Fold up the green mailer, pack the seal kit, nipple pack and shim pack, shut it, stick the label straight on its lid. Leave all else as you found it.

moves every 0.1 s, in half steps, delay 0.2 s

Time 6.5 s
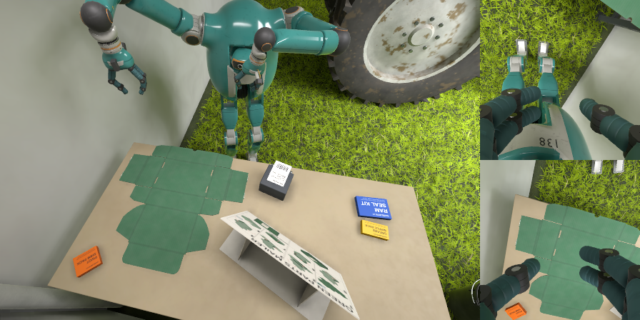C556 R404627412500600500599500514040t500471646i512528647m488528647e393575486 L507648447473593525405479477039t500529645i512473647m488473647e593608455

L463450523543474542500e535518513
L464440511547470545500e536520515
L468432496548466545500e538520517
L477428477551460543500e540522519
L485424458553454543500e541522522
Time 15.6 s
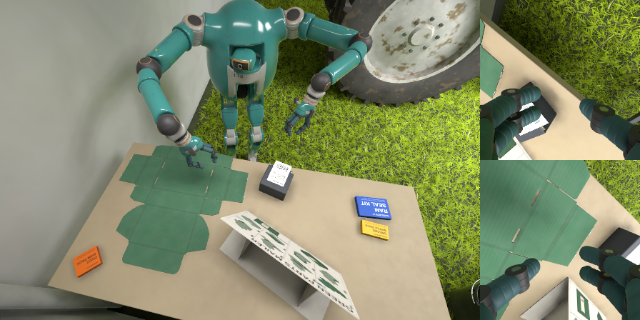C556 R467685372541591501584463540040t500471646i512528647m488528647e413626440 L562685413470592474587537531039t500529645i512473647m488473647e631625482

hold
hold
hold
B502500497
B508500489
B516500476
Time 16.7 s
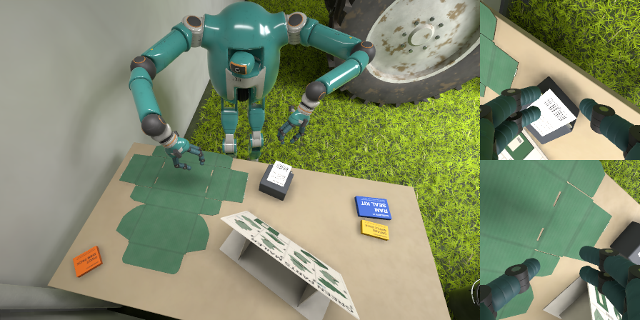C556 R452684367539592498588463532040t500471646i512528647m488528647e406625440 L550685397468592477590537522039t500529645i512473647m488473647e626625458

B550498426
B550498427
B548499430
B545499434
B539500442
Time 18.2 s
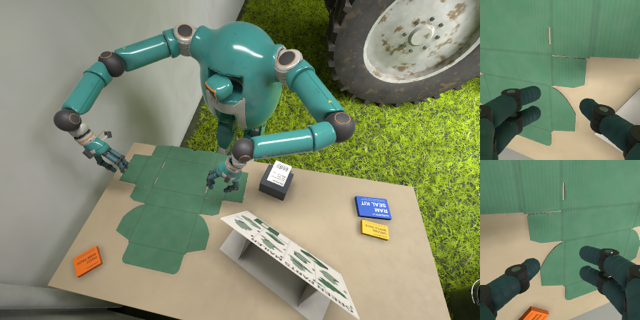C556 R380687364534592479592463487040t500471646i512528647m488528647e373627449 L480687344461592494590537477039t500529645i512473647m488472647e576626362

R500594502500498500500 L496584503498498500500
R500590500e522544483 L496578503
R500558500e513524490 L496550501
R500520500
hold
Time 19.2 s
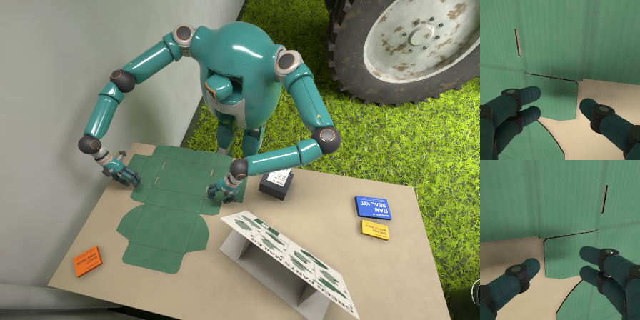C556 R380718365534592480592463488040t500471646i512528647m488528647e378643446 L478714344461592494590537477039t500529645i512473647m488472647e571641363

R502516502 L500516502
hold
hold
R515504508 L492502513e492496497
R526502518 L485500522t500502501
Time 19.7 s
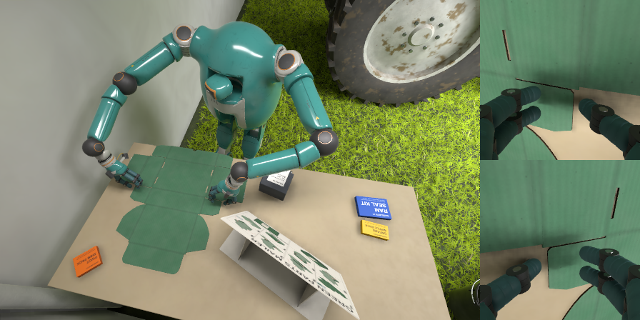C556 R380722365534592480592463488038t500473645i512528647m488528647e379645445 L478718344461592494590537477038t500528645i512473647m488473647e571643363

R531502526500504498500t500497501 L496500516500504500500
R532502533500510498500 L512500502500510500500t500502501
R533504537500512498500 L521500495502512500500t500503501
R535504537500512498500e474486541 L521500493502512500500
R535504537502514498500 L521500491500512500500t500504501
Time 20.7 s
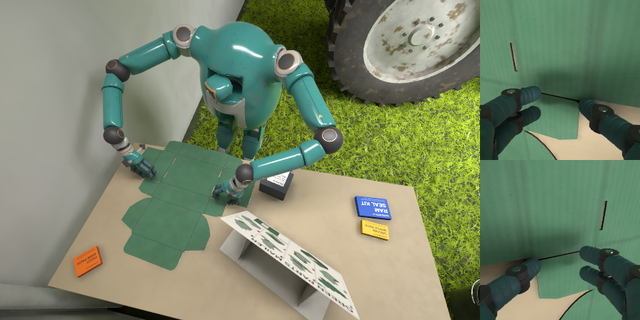C556 R393721377530592475590464476039t500471645i512528647m488528647e369640461 L482718345460592499586537466038t500528645i512473647m488473647e574641364

R466438501499500494500t500500499 L527438481503500504500t500500499
R461436523497498490500t500502499 L543434492509502509500t500498499
R449454552494498483500 L572454508516502514500
R435476576493496477500t500501500e477494578 L594476519522502519500
R430486585492496473500e482500576 L606486524525502522500
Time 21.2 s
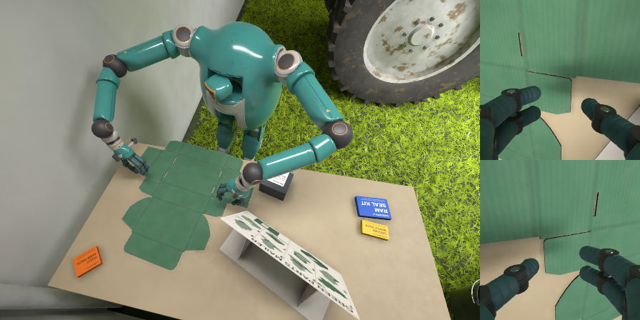C556 R386710379535590474588459476041t500470645i512528647m488528647e367636465 L489707341457590502585541466041t500530646i512473647m488472647e582634365

R435486580491496475500e489504565 L600486519523502521500
R459494549494496483500e495506536 L561492512514502514500
L520498505
R498504500
hold
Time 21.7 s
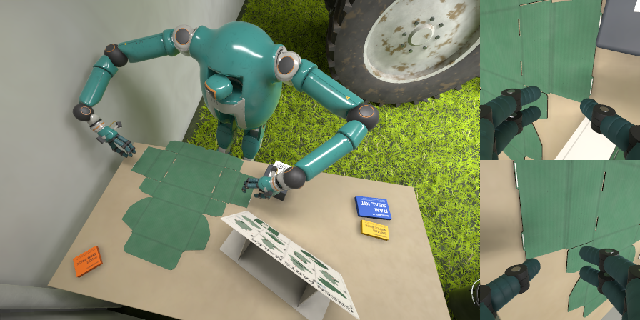C556 R371704398553579469579441483040t500471645i512528647m488528647e363636483 L512701346443580518576560474040t500529645i512472647m488472647e602629378

hold
R502502500
R502504498 L500502500
R502504498
L500502500
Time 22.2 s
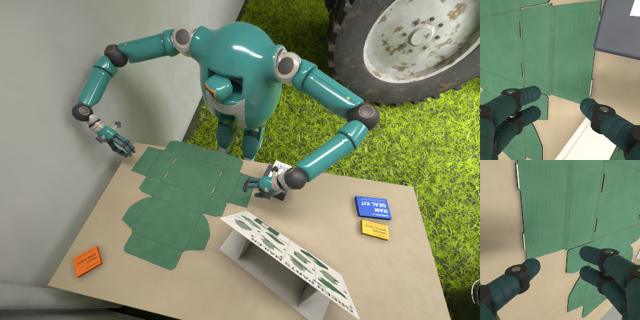C556 R371705398554579470578440483040t500471645i512528647m488528647e362636483 L512701346443580519575560474040t500529645i512472647m488472647e602629378

hold
hold
R505528511 L500528514502500500500
R507554521500500498500 L501554526
R509564523 L500560530504500501500
R508554519498500498500 L501550522
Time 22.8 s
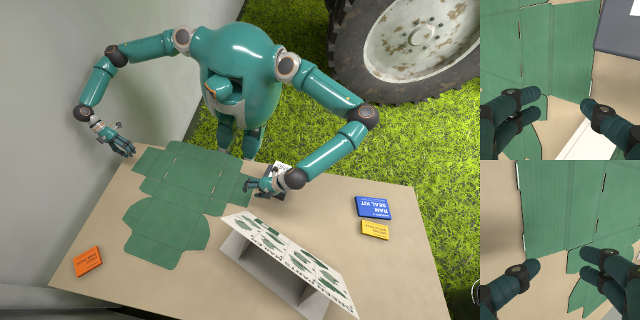C556 R371707398553579470578440483040t500471645i512528647m488528647e363637483 L512704347443580519575560474040t500529645i512472647m488472647e602631378

R506542513 L500542514502500502500
R503530504 L499530508
R508516497 L492516503e493504495
R515510496 L485506504
R521506495t500497501 L483502506
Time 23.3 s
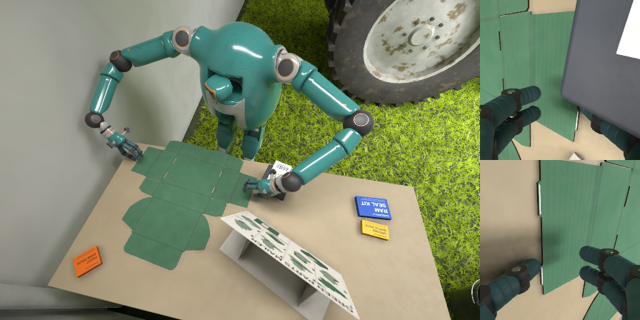C556 R373720402555578469577439483038t500472645i512528647m488528647e364644485 L512716353442579521575562476040t500529645i512472647m488472647e602638378

R521506495 L483502506
Rt500495502
R508504499t500494502 L492500503t500502501
R510498499 L492494503
R512488498t500494502 L490484503
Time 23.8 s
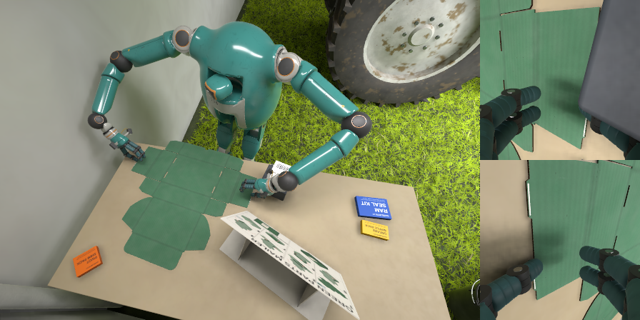C556 R376720401554578469578440483037t500473645i512528647m488528647e364644485 L509717354442579521575561476039t500528645i512472647m488472647e600638377

R512478498e496482501 L488472502
R515468496500498500500 L488462502500500500500t500498500
R519458494501500504500t500503500 L483458506497500496500t500496500
R527458492505502511500t500506499 L475458509495500489500t500494500
R536462489506502517500t500509499 L464460511494500483500t500492499
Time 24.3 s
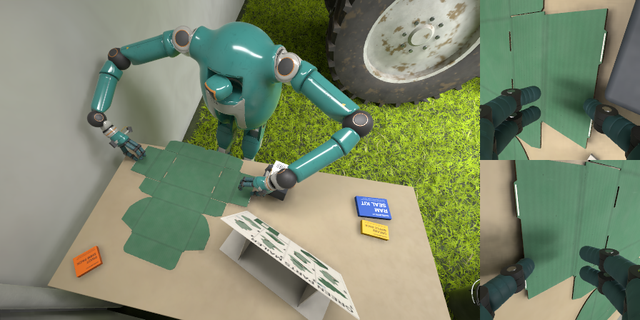C556 R378716401554579470578440483047t500464647i512528647m488528647e363640485 L507712354443579521576561476044t500533646i512472647m488472647e600635376

R544468486507502521500t500512498 L456466512493500477500t500490498
R550474485509504523500t500513498 L450472513491500475500t500489498
R553480483509504521500t500515497 L450478515493502477500t500488498
R540492487505502511500t500516497 L464488509496502487500t500488498
R523506495502500500500t500516497 L481500504t500489498
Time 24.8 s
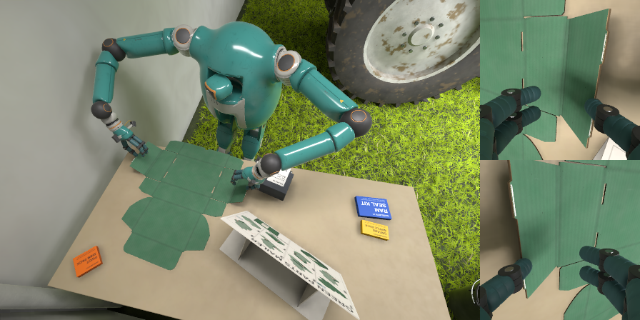C556 R386705398534591474589460477048t500463646i512528647m488528647e362628483 L499702357462591514587541472044t500533646i512472647m488472647e589628368

Rt500513498
R506512499t500506500i500496500m500496500 L497504496t500495500i500504500m500504500
R479510491498498486500t500502502i500495500m500495500 L516504474502500512500t500498501i500505500m500505500
R448508485495496477500i500495500m500495500 L537504452507500521500t500499502i500505500m500505500e541496524
R429516490490496472500t500500502i500495500m500495500 L555516453512500530500i500505500m500505500
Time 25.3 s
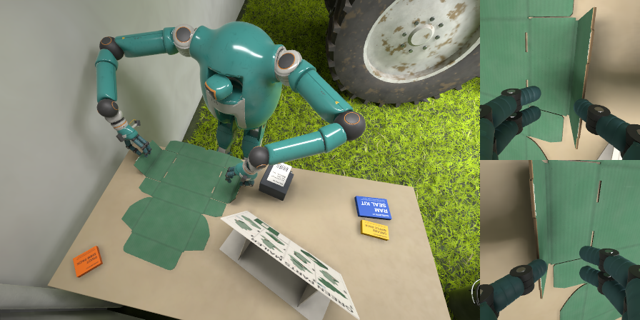C556 R388703397530592476590465476031t500479643i512527647m488527647e362628482 L497700358466593513589536471032t500522644i512473647m488473647e587628367

R428528507490496470500t500503499i500496499m500496499e506540501 L563530466511500536500t500497499i500503499m500503499
R435546518492498481500t500501500i500497500m500497500e507538495 L563548478510498534500t500499500i500502500m500502500
R444546513497500496500t500504499i500497499m500497499 L557550481508498529500t500496499i500503499m500503499
R467532508t500499500i500501500m500501500 L534534488506500519500t500501501i500501501m500501501
R490514503t500499500i500500501m500500501
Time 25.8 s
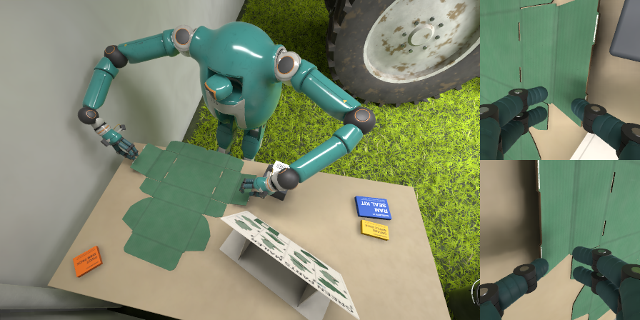C556 R372710397550582471581444481023t500480645i512520646m488520646e363637481 L510707348443579520576561476023t500520645i512480646m488479646e600632376

Rt500498501i500500501m500500501 L500500500
hold
hold
hold
hold
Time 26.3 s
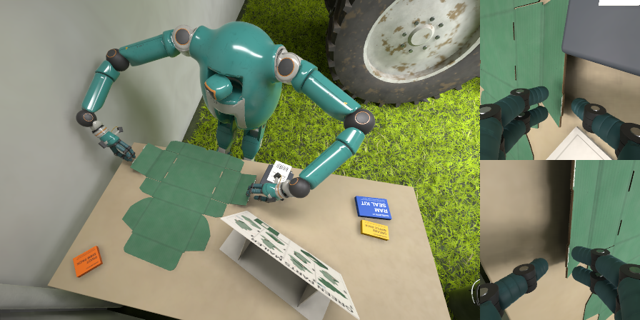C556 R368714398549582471581445481024t500479645i512520647m488520647e363639480 L514711346436574522570567478023t500521646i512480647m488480647e602636378

R498498500
hold
hold
hold
R521512493499500494500t500505500i500494500m500494500 L481512504t500495500i500506500m500506500
R540522485495498489500 L465522507498502500500
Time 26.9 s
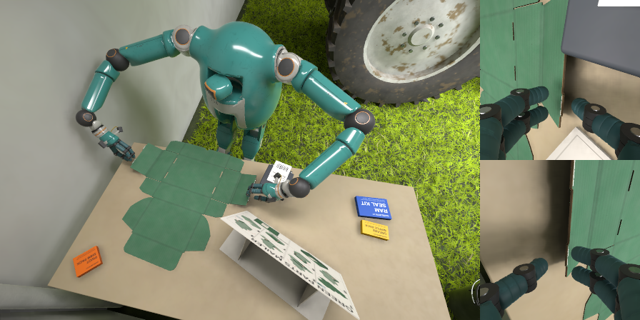C556 R368714398549582471581445481024t500479645i512520647m488520647e363639480 L514711346436574522571567478023t500521646i512480647m488480647e602636378

R549526484496498487500t500505500 L458528511t500495500
R544520486496500487500t500503499i500497499m500497499 L460524509t500495498i500505498m500505498
R527514492t500511496i500491497m500491497 L477516507498500500500t500487495i500510496m500510496
R510506497t500519491i500484493m500484493 Lt500480490i500516493m500516493
Rt500522489i500482492m500482492 L500500500t500479489i500517493m500517493
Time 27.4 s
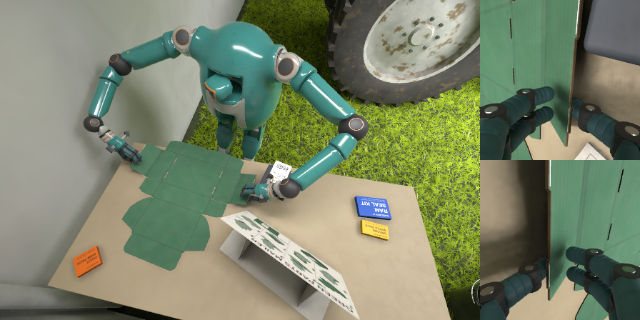C556 R377718395556577469576437483013t500484645i512514647m488514647e365645479 L506716348437574522570567476011t500515645i512487647m488487647e598641376

Rm500488494
Ri500483492m500488494
R500496500502500502500t500518490i500482492m500487494 L498494500498500498500t500482490i500515493m500515493
R517470496508502519500 L483468506492500481500
R534442490511504536500 L464440511487500462500
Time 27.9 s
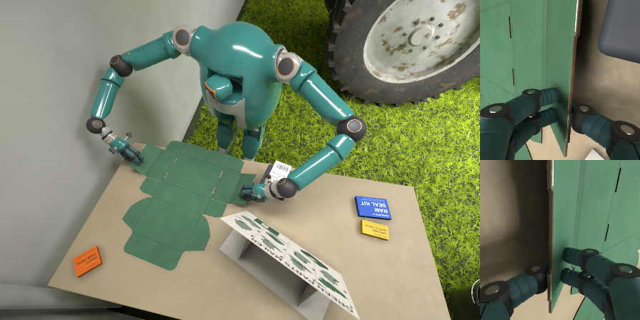C556 R379719394557576469575436483000t500492643i512509645m488506644e365646478 L505717348437574521570567476000t500508643i512492645m488492645e597641376

R546430486513506540500e487412492 L454428512486500456500e444426454
R552436487513506538500 L450434515486500456500
R557440483512506534500 L444436515487498462500
R559444480512506532500 L439440518488498466500
R565452480510506528500t500516492m500485493 L435450522490500470500t500484492i500516492m500516492
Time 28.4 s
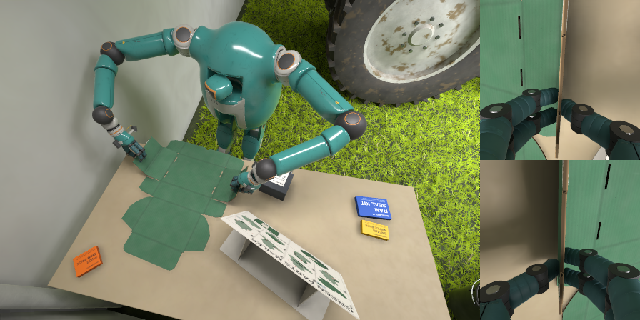C556 R387706392532591475589462476000t500493642i512508645m488507644e363629477 L497703351462592513587540470000t500507642i512492645m488492645e586627367

R570460477509504525500 L428458525492500473500
R572472475509504521500 L424470526493500477500
R576480474508504519500e533484420 L422478526493500479500e385484487
R578490474506504517500m500483491e539488418 L420488528494500481500e386488495
R574496476506502515500 L424494526496500485500t500486493m500518491e395494502
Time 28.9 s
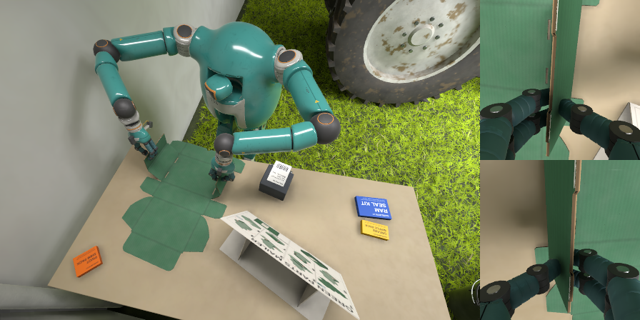C556 R404694386506598483595489470000t500494642i512508645m488508645e367621461 L479690357489599503594512468000t500506642i512492645m488492645e560621358

R544502486 L453500518497500492500
R511500495 L486500502
R476498499499500496500t500514493i500483491m500482490 L510498485501500506500
R452498498497500492500 L522498471503500510500
R440500498495500489500 L527500465505500511500
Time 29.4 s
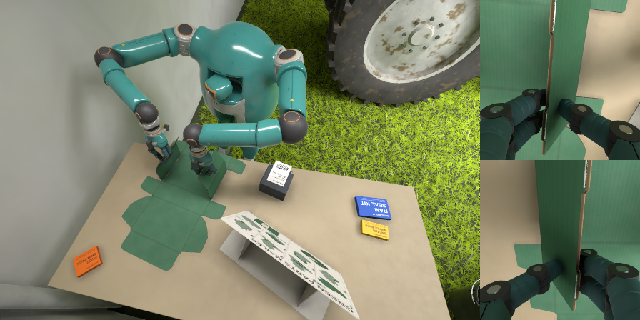C556 R418692381495599487595500468000t500494642i512508646m488508646e375619446 L465689362501600499595499467000t500505642i512492645m488491646e539619358

R438502498495500489500 L527502465505500511500
R438504498497500492500 L525504465505500511500
R438506496497498492500 L525510465505500509500t500487494i500517491m500519490
R440508496495498491500 L527514465503500508500
R439512500497500492500 L527516467503502508500
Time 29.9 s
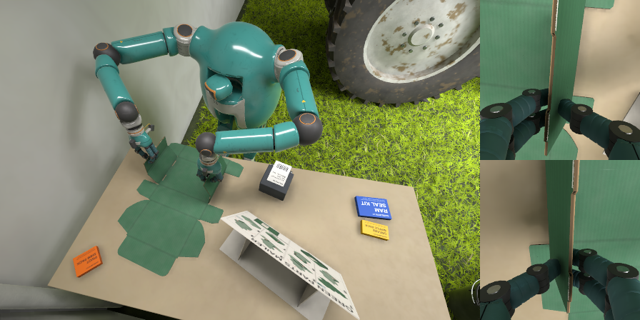C556 R403693380504599484594491468000t500494642i512508645m488507645e369620456 L471689353491600503594510467000t500505642i512492645m488491646e551621357

R439516502497500494500 L528518471503502506500
R445518501497500494500 L526518473501500506500
R467514502 L516512484
R488504500
Lt500484492i500516492m500517491
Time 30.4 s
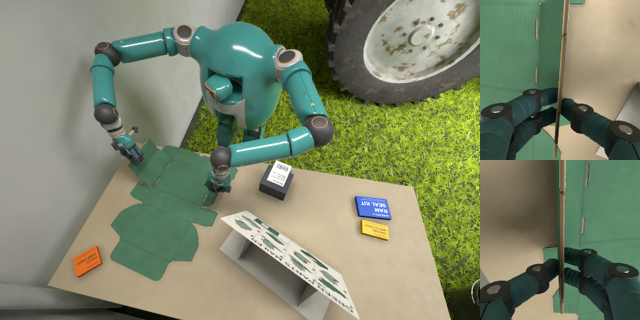C556 R387696380511598481594483469000t500493643i512508645m488507645e366624463 L478693345484598506593517467000t500507643i512493645m488492645e560624358

hold
Rt500512495i500487494m500488494 Lt500488494i500512494m500513493
Rt500504498i500495498m500496498 L502498500t500496498i500504498m500505498
R500498502t500499500i500501500m500501500 Lt500501500i500499500m500499500
R498496502t500498500i500502500m500502500 L502496500t500502500i500498500m500498500
Rt500497500i500503500m500503500 L502496500t500503500i500497500m500497500
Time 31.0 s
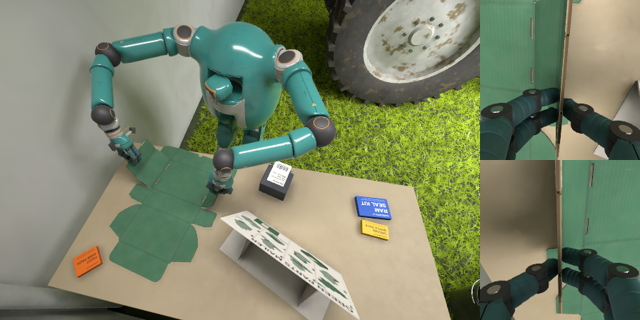C556 R385697380512597481593483469000t500492643i512508646m488507645e366624464 L479693344483598505593518467000t500508643i512492645m488492645e561625358

R498496500t500497500i500504500m500504500 L502496498t500504500i500496500m500496500
R498490502t500496500i500505500m500505500e500488502 L502490498t500505500i500496500m500496500
R492460503499500496500t500487501i500513500m500513501e497476510 L509460495502500502500t500513502i500487501m500487501
R488432513497498492500t500484502i500515501m500515502 L516432502503500506500t500515502i500485501m500485501
R504446545495498489500 L525444538498500514500e559466514
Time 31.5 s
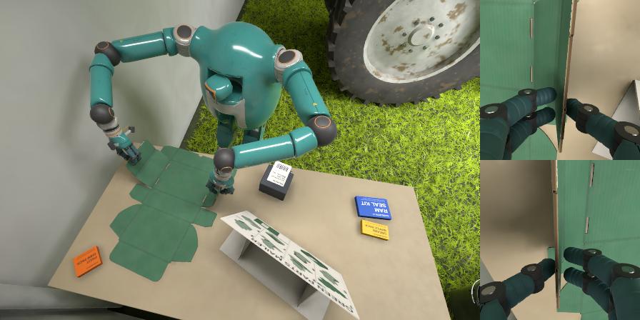C556 R385695381512597481594483469008t500487643i512513646m488512645e366623464 L480692344483598505593518467008t500513644i512488645m488487646e562624358

R526476578496498485500m500507501 L530474577495502520500t500507500e580476523
R534492595496498483500 L534490595493502521500t500503500i500497500
R534492593494496483500 L534492595493502521500
R532506591493496479500 L534504593499502524500
R529520587493496475500 L533518587502502527500
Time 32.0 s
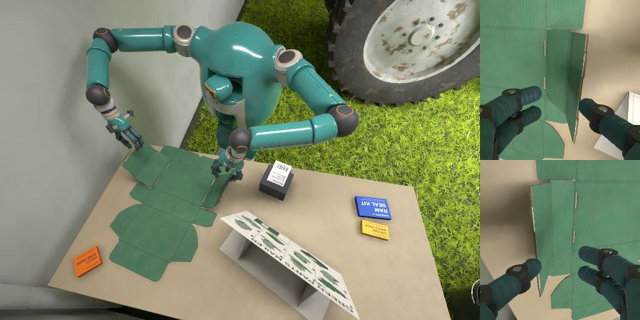C556 R388684395522595477591471471038t500472645i512527647m488527647e362616481 L486681357470595503589529465038t500528645i512473646m488473647e578617363

R524540578492496473500 L532538579506504529500
R517556567490494470500 L529556568508506529500
R512572548491496475500 L520572547509504525500
R507582525493498479500e497534504 L510582528510504519500
R502592500496498485500e493550477 L499590506506502513500
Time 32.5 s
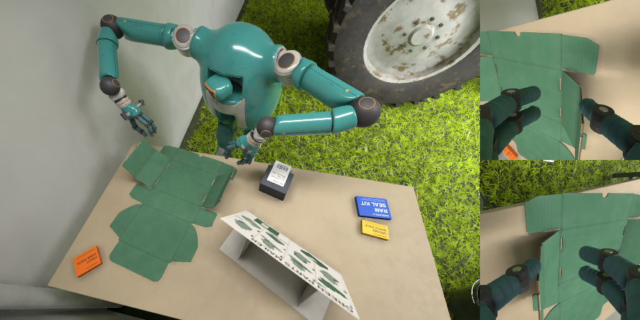C556 R396692417544585471583449478038t500472645i512527647m488527647e363615504 L495688379447585505578551464039t500528645i512472646m488472647e598620374

R498590486497498494500 L491590491503502508500
R500558488498498498500 L493556491e487532492
L499518496
hold
hold
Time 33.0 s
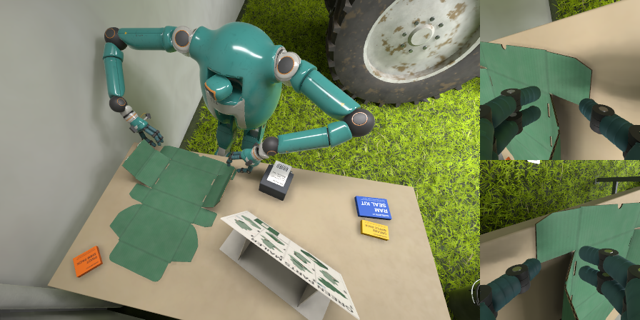C556 R397713419555578469577439482038t500472645i512527647m488527647e361627500 L494709381438578511571561465039t500528645i512472646m488472647e599632375

hold
hold
R498500498
R498498500 L498498498
hold
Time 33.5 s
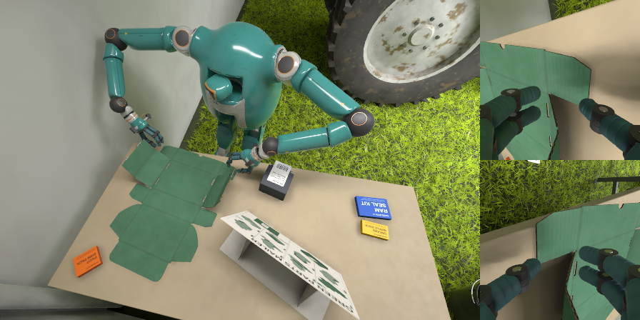C556 R397713419554578469577439482038t500472645i512527647m488527647e362627500 L494709381438578510571561465039t500528645i512472646m488472647e599632375

hold
hold
R507520495500502500500 L497524494
R511536491500504500500 L495546489500502500500
R509538495 L495546491
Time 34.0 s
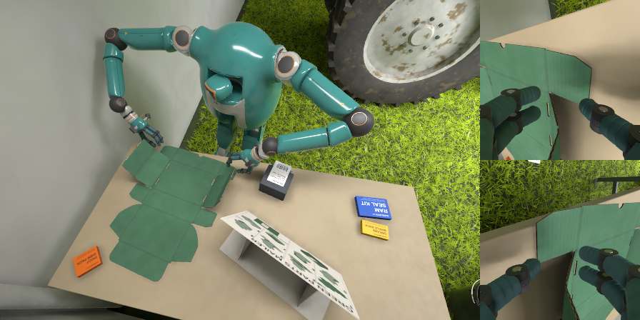C556 R397714418554578468577439482038t500472645i512527647m488527647e362628500 L494711380438578510571561465039t500528645i512472646m488472647e598633374

R504524497 L495530495500502500500
R510512497 L492514503
R515504496 L487504506
R517502494t500499500 L483504508t500502501
R517502494 L483504506t500503501
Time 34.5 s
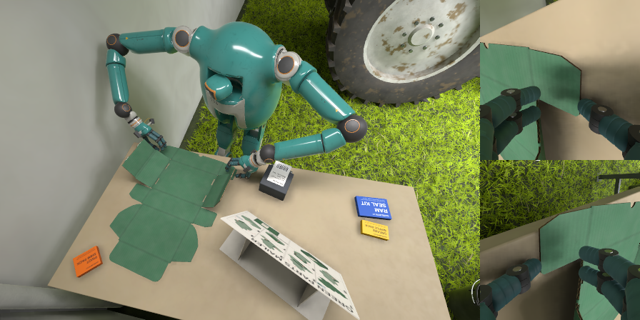C556 R400720417554578468577439481038t500472645i512527647m488527647e362632498 L492718379438578511571561464037t500527645i512472646m488472647e595638373

R511502495t500497501 L489502505t500504501
R508500497 Lt500504501
R508494497 L492496503
R511486495 L489486505
R513476496 L489476505t500502501
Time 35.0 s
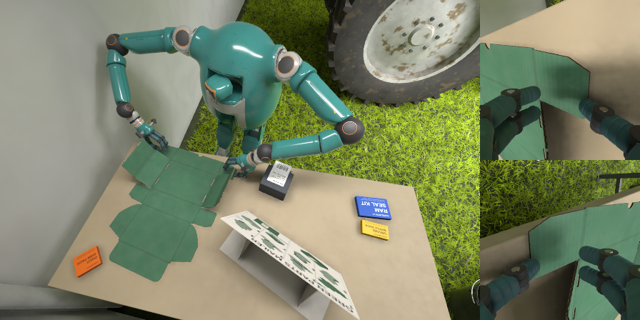C556 R402719416553578468577440480040t500470645i512527647m488527647e362632497 L490717380439579511571560464039t500529645i512472646m488472647e593640372

R513466496500500500500t500503500 L487466504500500502500
R519460494501500504500t500505499 L481458506499500496500t500496500
R525458491505502509500t500507499 L473456508495498491500t500493500
R536462487508502515500t500509499e499464474 L464460513492498485500t500491499
R542468485509502521500t500510499 L457466517493496479500t500489499
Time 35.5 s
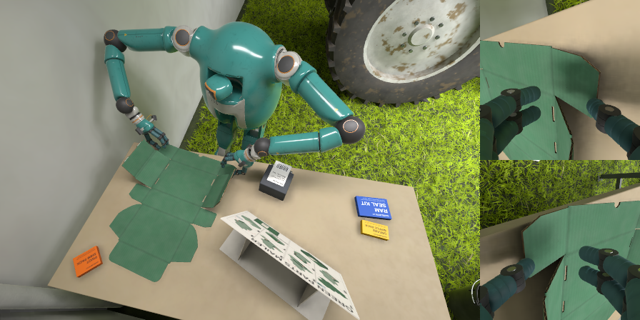C556 R404712415550581469579443479045t500465646i512527647m488527647e361627497 L488710381442581510573557464047t500537647i512472646m488472647e592637371

R549474482509504523500t500511498 L449472517491496477500t500487498
R549486484509504521500t500511498 L450482515491496479500t500486498
R536494489504502513500t500511498 L462490513495498489500t500485498
Rt500509499 Lt500486498
Lt500490499
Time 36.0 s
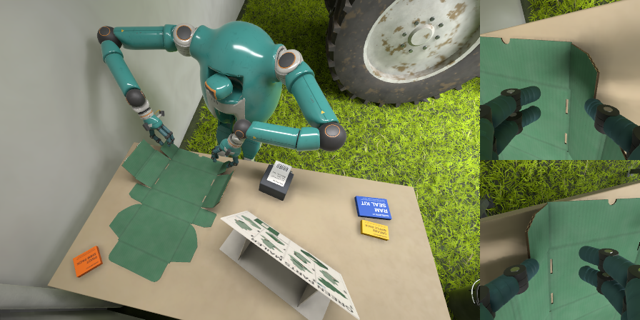C556 R413703411530592474589464473039t500471645i512527647m488527647e362620488 L479701384461592500585536462043t500532646i512472646m488472647e574636363

R501510504501500494500t500503501i500496500m500495500 L500510500i500504500m500504500
R478508513498498484500t500501502i500495500m500494500 L525508491506502515500t500500503m500505500
R453508522494496473500t500499503i500495500m500494500 L551510483511504526500t500504503i500504500m500505500
R440516524488496468500t500496502i500499500m500499500 L563520480514506532500i500504500m500505500
R437526520486496468500t500503499i500496499m500496499 L563528480514506534500i500500501m500501500
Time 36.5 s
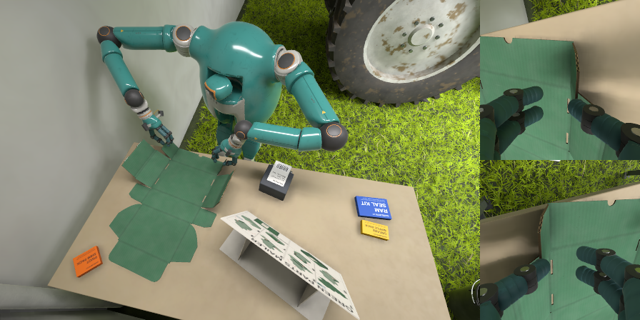C556 R410704413536590474587458474026t500481644i512524647m488523647e361620489 L481702383456590503583542463025t500518644i512475646m488476647e576636363

R439540518486496470500t500499500i500497500m500498500 L559540480512504530500t500497499i500502499m500502499
R446542513489496476500 L549542478509504525500t500501500i500503500m500501500
R469528508494498487500t500498501 L528528486504502515500t500499500m500502500
R492510503497498496500 L509510493t500496499i500504499m500504499e504492501
R500500500 Lt500501501i500501500m500501500e497494496
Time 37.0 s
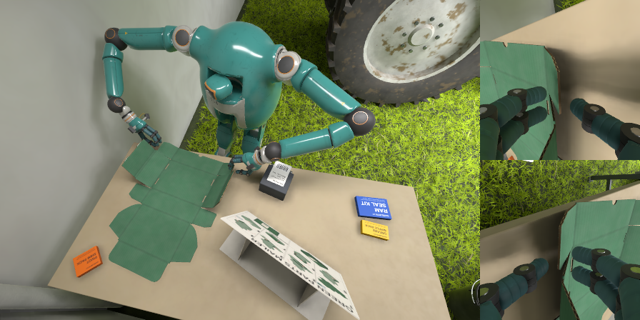C556 R395712418558574467573435482024t500479645i512520647m488520647e362627500 L496710378434574514567566465023t500520645i512479646m488479646e600632376

R500500500
hold
hold
R502504500 L502502502t500501500m500499500
R502504502
hold
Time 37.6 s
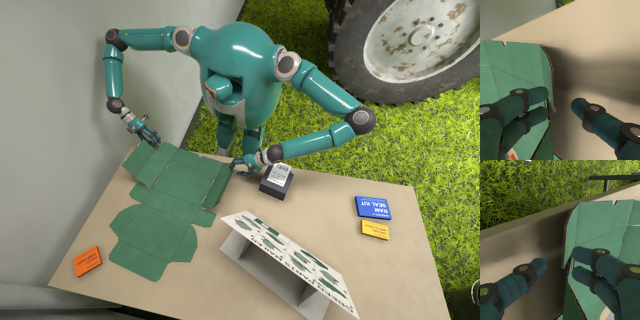C556 R395712418559574466573434483024t500478646i512520647m488520647e362628500 L496711377434574514566566465023t500520646i512480646m488481646e600631376

hold
hold
R517510494t500506500i500495500m500494500 L481510506t500495500i500504500m500504500
R536518487e499510480 L462518511
R543522483t500506500i500495500 L456520514t500495500i500504500m500504500
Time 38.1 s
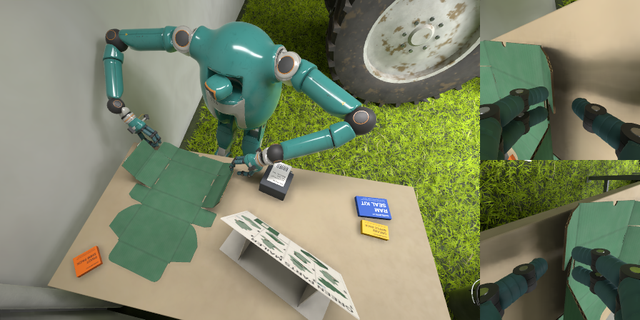C556 R396713418559574466573434483024t500479646i512520647m488519647e362628500 L496711378434574514566566465024t500521646i512480646m488480646e600631376

R536518485t500504499i500497499m500497499 L460518511t500495500i500504500m500504500
R523512493t500511496i500491497m500491497 L475512507t500495500i500504500m500504500
Rt500505500i500495500m500495500 L492504503t500495500i500505500m500504500
Rt500503501 Lt500494500i500505500m500504500
R500500500t500496501i500503501m500498501 Lt500494500i500505500m500504500
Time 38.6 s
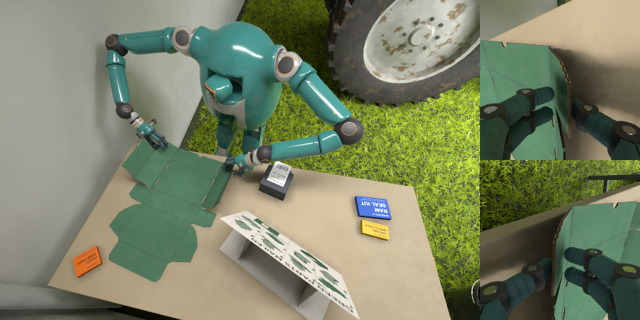C556 R404717415559574466573434483002t500490644i512511645m488509645e361631496 L487715380434574514566566465008t500512646i512487646m488487646e593640372

Rm500496500 Lt500495500i500505500m500505500
Rt500503499i500498499m500498499 Lt500500499i500500499m500505500
Rt500514495i500489496m500492496 Li500500499m500505500
Rt500522490i500483493m500487493 Lt500493497i500505498m500502499
Rt500523487i500482492m500482491 Lt500482493i500512496m500508496
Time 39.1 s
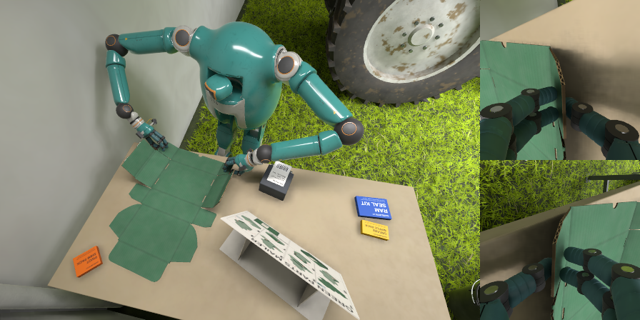C556 R404717415559574466573434483000t500491645i512510646m488507646e361631496 L487715381434574514566566465002t500510646i512489647m488493647e593640372

Lt500475487i500518492m500515492
Rt500521488m500482491 Lt500475485i500521490m500518490
hold
hold
R502500500502502502500 L500498502498500498500i500521490
R512494498508504517500 L489492505494498483500
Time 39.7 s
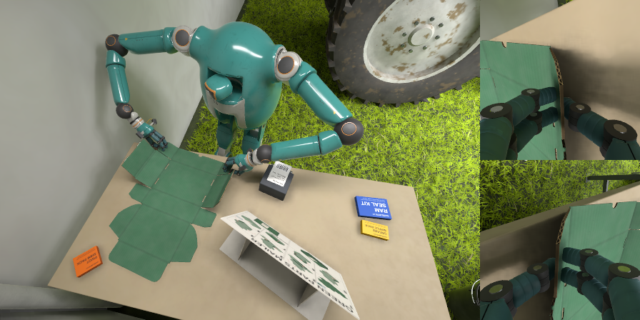C556 R404717415559573466573434483000t500493644i512509645m488506646e361631496 L486715381434574514566566465000t500506645i512490647m488493646e593640372

R525484493514504532500 L477484509488496468500
R536480489515506538500 L466482510485494462500
R540484489515506538500 L460484511483494461500
R544490488517506539500 L456488512483494459500
R549496484518506543500 L450492513483492457500
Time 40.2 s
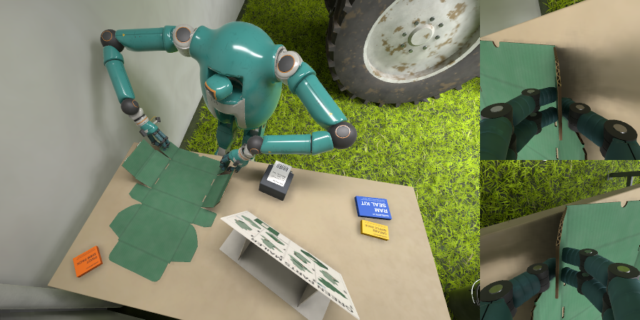C556 R408714413542586471584451476000t500493644i512508645m488506646e361623490 L483712382449585507578550463000t500506645i512491646m488492646e585642368

R553504483517506541500e521510388 L448500515483492457500t500478488i500521490m500520490
R555514481515508536500t500519490i500485493 L445508517485494462500t500480489i500520490
R542514485509506523500t500509496i500492497m500490496 L456508514489496476500t500490496i500510496m500511496
R525508493501500504500t500499501i500499500m500498500 L471502506496500497500t500501500i500501500m500501499
R514500498497498492500t500497501i500501500m500499499 L481494504503502510500t500502500i500499500m500500499
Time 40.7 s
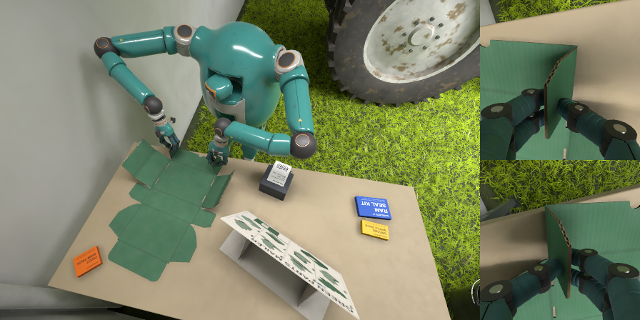C556 R420712409507598482593487467000t500494643i512508645m488508647e365622465 L472710387483598492592513463000t500504644i512491646m488490647e549644360

R514496498496498487500t500499500i500499499m500497498 L485492506506502515500t500501500i500501499m500502498
R517498496492498481500i500499499m500498498 L487498508508502519500i500500499e526502501
R517504494491496475500t500499500i500501499m500500499 L487504508509504525500t500500499i500498499m500500499e540510503
R517508494488494470500t500491500i500510499m500509498 L485508508510504530500t500510499i500489499m500492498
R519508494488494468500i500508499m500507498 L483508510512504532500i500491499m500494498
